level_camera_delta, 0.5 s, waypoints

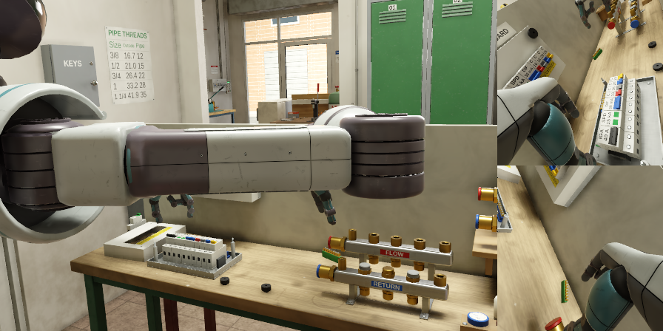R 192 363 1190, 21 98 1, -9 0 100, 57, tips 21 5 153, 21 111 155, 9 54 93. L -252 406 1371, 7 99 12, -98 8 -16, 49, tips 21 -10 153, 21 -105 155, 9 -54 92. Base. Camera 1421, -1 19 98, 100 5 0

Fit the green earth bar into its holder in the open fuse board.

R530595585505445488501t500500500m500500499 L395495526490432502500t500501500i500500500m500500500 B500500500
